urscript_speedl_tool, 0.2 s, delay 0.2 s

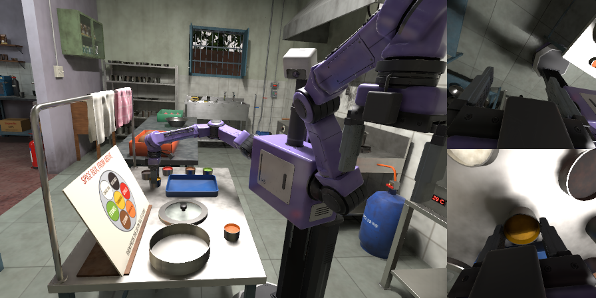R -327 528 1176, 0 100 0, -10 0 99, 61. L 228 119 317, 0 100 0, -44 0 90, 94. Base. Camera 573, 2 28 96, 100 -6 0

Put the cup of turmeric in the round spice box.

speedl(in_tool([-0.025, -0.020, -0.088, 0.01, 0.00, -0.02]), a=5) # right
rq_move(96) # right
speedl(in_tool([0.000, 0.000, 0.000, 0.00, 0.00, 0.00]), a=5) # left
rq_move(0) # left
set_base([0.000, 0.000, 0.00])
